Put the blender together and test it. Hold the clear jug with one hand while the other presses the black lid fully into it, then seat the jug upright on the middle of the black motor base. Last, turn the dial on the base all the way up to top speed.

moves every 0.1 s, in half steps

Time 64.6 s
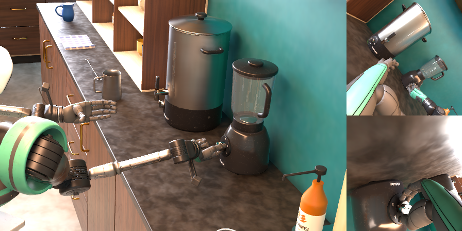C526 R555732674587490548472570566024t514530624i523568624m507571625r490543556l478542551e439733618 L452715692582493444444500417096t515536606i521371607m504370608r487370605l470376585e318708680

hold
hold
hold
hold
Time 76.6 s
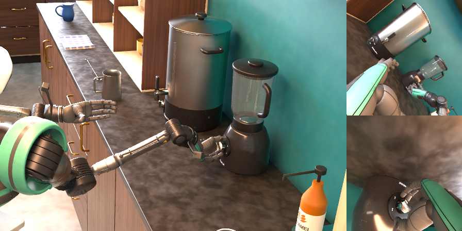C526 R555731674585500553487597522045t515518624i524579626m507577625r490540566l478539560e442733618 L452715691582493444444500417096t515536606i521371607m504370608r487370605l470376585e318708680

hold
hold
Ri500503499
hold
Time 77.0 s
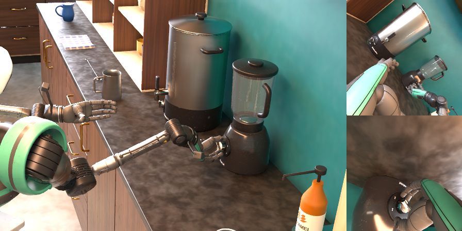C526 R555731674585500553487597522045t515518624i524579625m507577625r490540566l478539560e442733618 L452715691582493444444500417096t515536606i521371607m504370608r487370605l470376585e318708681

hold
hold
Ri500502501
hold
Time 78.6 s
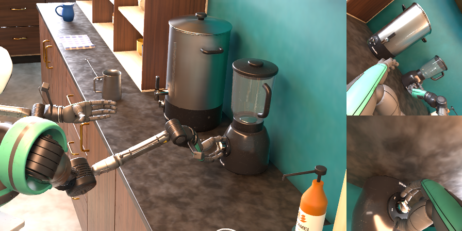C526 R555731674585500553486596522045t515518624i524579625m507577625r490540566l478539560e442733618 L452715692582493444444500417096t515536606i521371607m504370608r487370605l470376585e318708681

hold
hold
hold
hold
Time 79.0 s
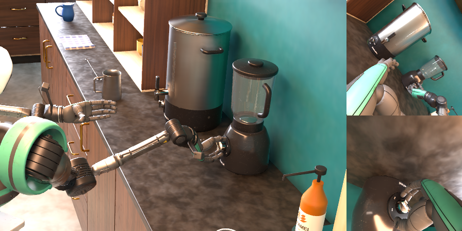C526 R555731674585500553486596522045t515518624i524579625m507577625r490540566l478539560e442733618 L452715692582493444444500417096t515536606i521371607m504370608r487370605l470376585e318708681

hold
hold
hold
hold
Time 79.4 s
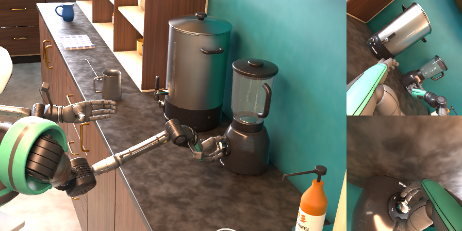C526 R555731674585500553486596522045t515518624i524579625m507577625r490540566l478539560e442733618 L452715692582493444444500417096t515536606i521371607m504370608r487370605l470376585e318708681

hold
hold
hold
hold
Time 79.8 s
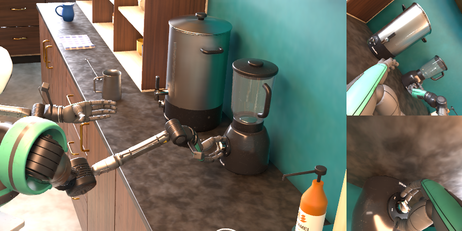C526 R555731674585500553486596522045t515518624i524579625m507577625r490540566l478539560e442733618 L452715692582493444444500417096t515536606i521371607m504370608r487370605l470376585e318708680

Ri500501500
hold
hold
hold
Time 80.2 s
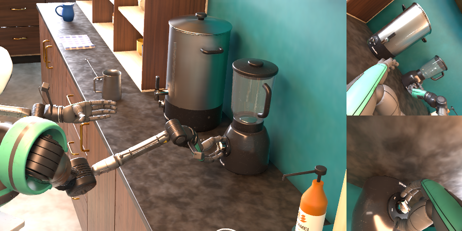C526 R555731674585500553486596522045t515518624i524579625m507577625r490540566l478539560e442733618 L452715692582493444444500417096t515536606i521371607m504370608r487370605l470376585e318708681

hold
hold
hold
Ri500502501
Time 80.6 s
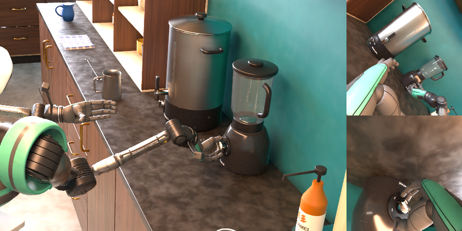C526 R555731674585500553486596522045t515518624i524579625m507577625r490540566l478539560e442733618 L452715692582493444444500417096t515536606i521371607m504370608r487370605l470376585e318708680

R496500499498500499500
R479500494494500498500
R459496483487498495500i500499500e471520487
R445486465479498492500i500496499e467532475
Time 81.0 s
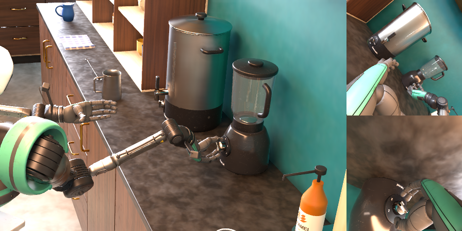C526 R551731673585501553488598518046t515518624i524581626m507577625r490540566l478539560e439735618 L452715692582493444444500417096t515536606i521371607m504370608r487370605l470376585e318708680

R443478447472498490500i500496499e475540465
R447474436470500489500e488542457
R455472432468500488500e504542450
R462470437469498491500i500499500e518538445
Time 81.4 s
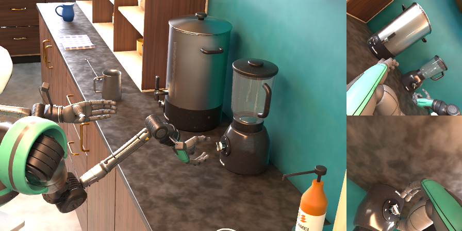C526 R540726661584505553495600498044t515518624i524577625m507577625r490540566l478539560e436743609 L452715692582493444444500417096t515536606i521371607m504370608r487370605l470376585e318708680

R466474443473498492500e526534448
R474480456479500492500e523526455
R481488470487500495500e518518468
R492492486493500497500
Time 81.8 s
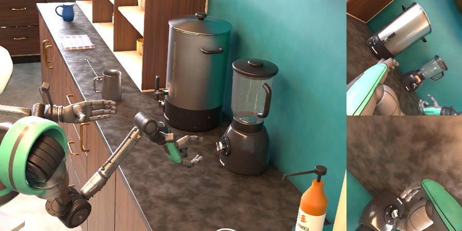C526 R534722652584509553500599483044t515518624i524576625m507577625r490540566l478539560e440748601 L452715691582493444444500417096t515536606i521371607m504370608r487370605l470376585e318708680

R498498495
hold
hold
hold
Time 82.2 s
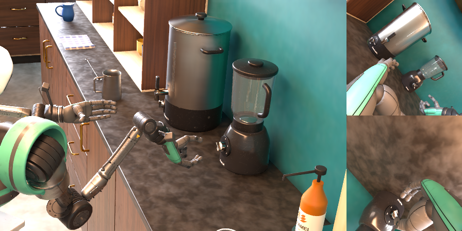C526 R534722652584510553500598481044t515518624i524576625m507577625r490540566l478539560e441748600 L452715692582493444444500417096t515536606i521371607m504370608r487370605l470376585e318708681

hold
hold
hold
hold
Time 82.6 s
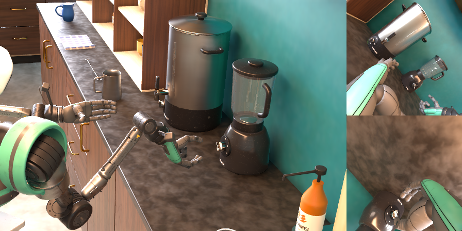C526 R534722651584510553500598481044t515518624i524576625m507577625r490540566l478539560e441748600 L452715692582493444444500417096t515536606i521371607m504370608r487370605l470376585e318708681

hold
hold
hold
hold
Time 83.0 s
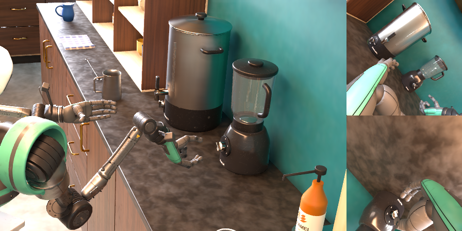C526 R534722651584510553500598482044t515518624i524576625m507577625r490540566l478539560e441748600 L452715692582493444444500417096t515536606i521371607m504370608r487370605l470376585e318708680

hold
hold
hold
hold
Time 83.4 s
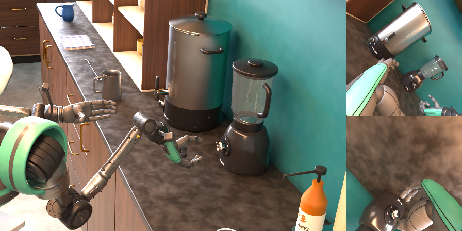C526 R534722651584510553500598482044t515518624i524576625m507577625r490540566l478539560e441748600 L452715692582493444444500417096t515536606i521371607m504370608r487370605l470376585e318708680

hold
hold
hold
hold
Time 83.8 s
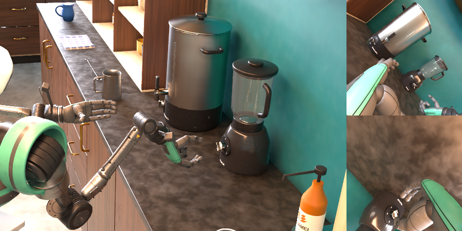C526 R534722651584510553500598482044t515518624i524576625m507577625r490540566l478539560e441748600 L452715692582493444444500417096t515536606i521371607m504370608r487370605l470376585e318708680

hold
hold
hold
hold
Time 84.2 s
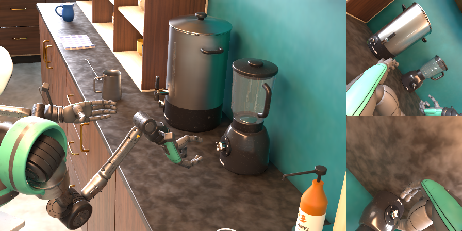C526 R534722651584510553500598482044t515518624i524576625m507577625r490540566l478539560e441748600 L452715692582493444444500417096t515536606i521371607m504370608r487370605l470376585e318708680

hold
hold
hold
hold
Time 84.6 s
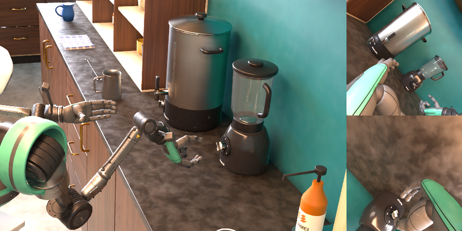C526 R534722651584510553500598482044t515518624i524576625m507577625r490540566l478539560e441748600 L452715692582493444444500417096t515536606i521371607m504370608r487370605l470376585e318708680

hold
hold
hold
hold
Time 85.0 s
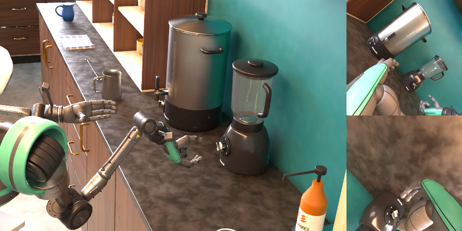C526 R534722651584510553500598482044t515518624i524576625m507577625r490540566l478539560e441748600 L452715692582493444444500417096t515536606i521371607m504370608r487370605l470376585e318708680

hold
hold
hold
hold
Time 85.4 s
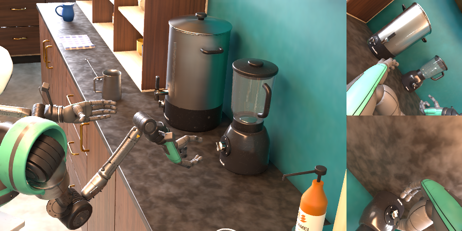C526 R534722651584510553500598482044t515518624i524576625m507577625r490540566l478539560e441748600 L452715692582493444444500417096t515536606i521371607m504370608r487370605l470376585e318708680

hold
hold
hold
hold
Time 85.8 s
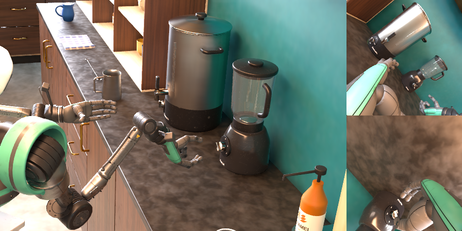C526 R534722651584510553500598482044t515518624i524576625m507577625r490540566l478539560e441748600 L452715692582493444444500417096t515536606i521371607m504370608r487370605l470376585e318708680

hold
hold
hold
hold
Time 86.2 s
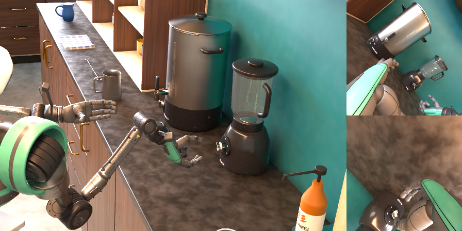C526 R534722651584510553500598482044t515518624i524576625m507577625r490540566l478539560e441748600 L452715692582493444444500417096t515536606i521371607m504370608r487370605l470376585e318708680

hold
hold
hold
hold
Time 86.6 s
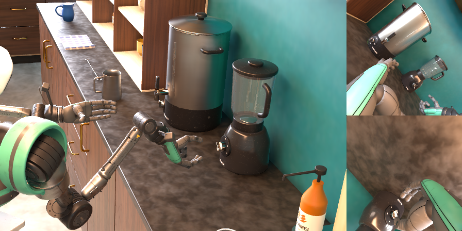C526 R534722651584510553500598482044t515518624i524576625m507577625r490540566l478539560e441748600 L452715692582493444444500417096t515536606i521371607m504370608r487370605l470376585e318708680

hold
hold
hold
hold
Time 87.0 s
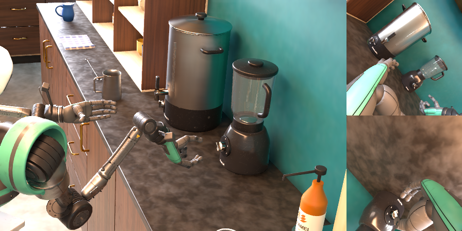C526 R534722651584510553500598482044t515518624i524576625m507577625r490540566l478539560e441748600 L452715692582493444444500417096t515536606i521371607m504370608r487370605l470376585e318708680

hold
hold
hold
hold
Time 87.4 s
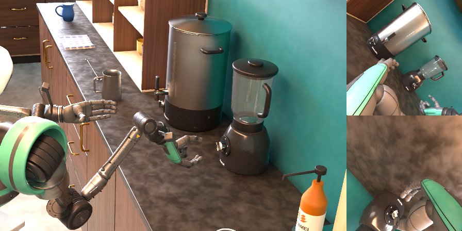C526 R534722651584510553500598482044t515518624i524576625m507577625r490540566l478539560e441748600 L452715692582493444444500417096t515536606i521371607m504370608r487370605l470376585e318708680

hold
hold
hold
hold
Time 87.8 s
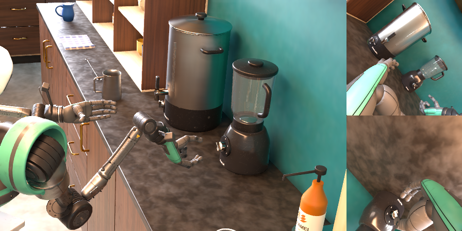C526 R534722651584510553500598482044t515518624i524576625m507577625r490540566l478539560e441748600 L452715692582493444444500417096t515536606i521371607m504370608r487370605l470376585e318708680

hold
hold
hold
hold
